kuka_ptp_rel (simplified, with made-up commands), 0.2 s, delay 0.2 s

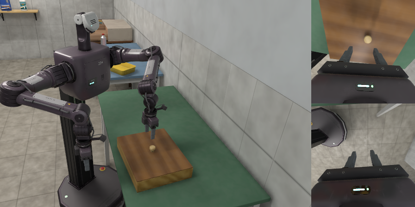R joints 118 70 -131 113 -73 3 -106, 411 -352 162, 0 0 -100, 82 -57 0, 43. L joints 104 8 -113 79 -72 17 43, 519 11 191, 0 0 -100, 88 -48 0, 64. Torso joints 786. Base. Camera 1195 -961 1027, -49 73 -48, 82 57 5

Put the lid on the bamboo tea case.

R: PTP_REL {A1 0.09, A2 0.10, A3 0.02, A4 0.11, A5 -0.10, A6 -0.01, A7 0.01}
L: PTP_REL {A1 0.22, A2 -0.01, A3 -0.17, A4 0.19, A5 0.17, A6 0.16, A7 0.19}
L: GRIP(89.6)
